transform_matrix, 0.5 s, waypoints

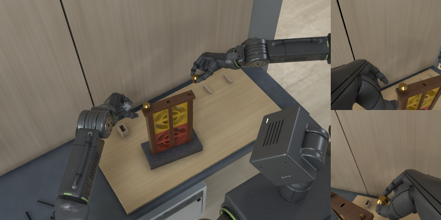R 529 -59 330, 0 76 -65, 100 1 0, 9, tips 13 25 104, 13 55 105, 5 38 53, -9 35 47, -18 35 43. L 510 176 357, -6 -62 -78, -99 12 -2, 23, tips 12 -15 104, 13 -64 106, 5 -36 62, -8 -34 55, -18 -33 49. Base. Camera -170 422 1304, 53 -27 -80, -52 -85 -5
right matrix: -0.003 1.000 -0.004 0.529 0.646 0.005 0.764 -0.059 0.764 -0.001 -0.646 0.330; gripper: 0.009; thumb: 0.013 0.025 0.104; index: 0.013 0.055 0.105; middle: 0.005 0.038 0.053; ring: -0.009 0.035 0.047; little: -0.018 0.035 0.043
left matrix: -0.109 -0.992 -0.063 0.510 -0.773 0.124 -0.621 0.176 0.624 -0.019 -0.781 0.357; gripper: 0.023; thumb: 0.012 -0.015 0.104; index: 0.013 -0.064 0.106; middle: 0.005 -0.036 0.062; ring: -0.008 -0.034 0.055; little: -0.018 -0.033 0.049
base: 0.000 0.000 0.000

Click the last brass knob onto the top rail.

right matrix: -0.003 1.000 -0.007 0.506 0.642 0.008 0.766 -0.019 0.766 -0.002 -0.642 0.336; gripper: 0.000; thumb: 0.014 0.036 0.101; index: 0.014 0.043 0.101; little: -0.018 0.034 0.043
left matrix: -0.109 -0.992 -0.063 0.510 -0.773 0.124 -0.622 0.176 0.625 -0.019 -0.781 0.357; index: 0.013 -0.065 0.106
